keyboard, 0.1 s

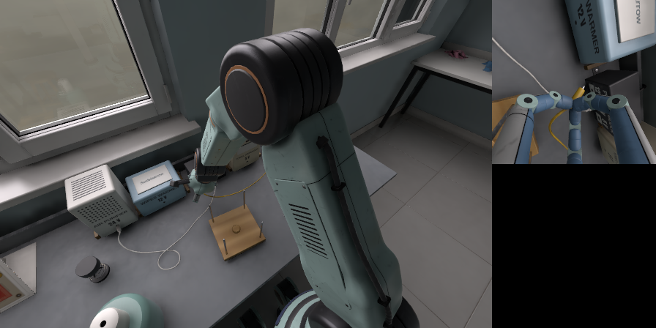R -173 618 439, -31 91 29, 22 -23 95, 1, tips 0 -10 133, 5 3 131, -8 6 133. Base. Camera 720, 0 74 68, 100 0 0

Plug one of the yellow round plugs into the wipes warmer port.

> a13 f4 s9 i1 e3 j2 x1
